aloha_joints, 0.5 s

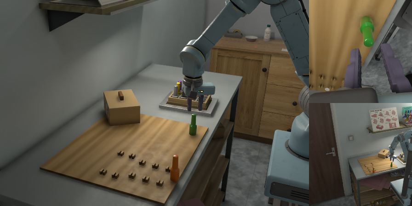R joints -21 25 -19 121 2 42 42, 476 41 119, 0 0 -100, -87 -50 0, 28. Torso joints 536. Base. Camera 186 1133 634, 34 -85 -41, -93 -37 2
[-0.361, 0.434, -0.327, 2.107, 0.036, 0.736, 0.739, 0.38, 0.536, 0.000, 0.000, 0.000]

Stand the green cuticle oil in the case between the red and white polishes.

[-0.327, 0.500, -0.292, 2.139, 0.110, 0.624, 0.725, 0.38, 0.536, 0.000, 0.000, 0.000]
